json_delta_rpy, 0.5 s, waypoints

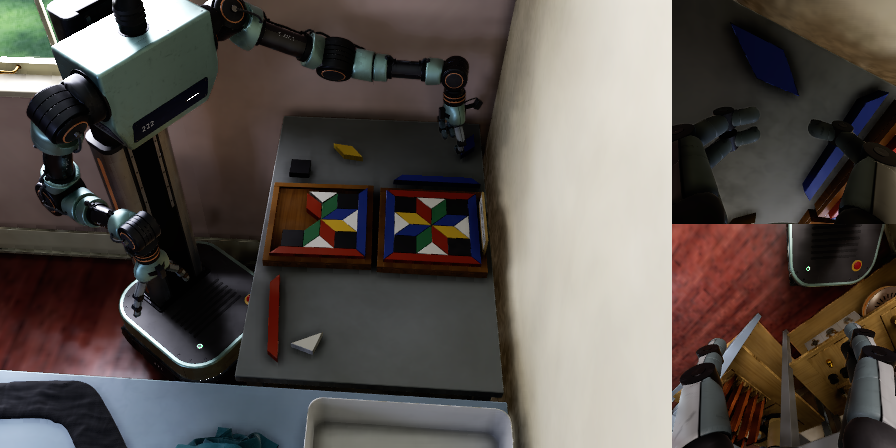R 262 -243 -10, 0 0 -100, 0 100 0, 126, tips 0 -75 146, 12 74 147, -12 74 147. L 548 614 47, 11 -1 -99, 81 -57 10, 48, tips 0 33 130, 12 -32 131, -12 -32 131. Base. Camera 1254 -724 1402, -43 50 -75, 77 64 -1

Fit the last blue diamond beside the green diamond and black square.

{"right": {"position": {"x": 0.0, "y": 0.0, "z": -0.1}, "rotation": {"roll": 0.1, "pitch": 0.0, "yaw": 0.0}}, "left": {"position": {"x": 32.6, "y": -13.4, "z": 4.8}, "rotation": {"roll": 6.6, "pitch": -3.7, "yaw": -35.3}, "grip": 0.39, "thumb": {"thumb_x": 0.0, "thumb_y": 0.4, "thumb_z": -0.8}, "index": {"index_x": 0.0, "index_y": -1.2, "index_z": -0.8}, "middle": {"middle_x": 0.0, "middle_y": -1.2, "middle_z": -0.8}}, "base": {"forward": 0.0, "left": -0.5, "turn_left": 0.0}}
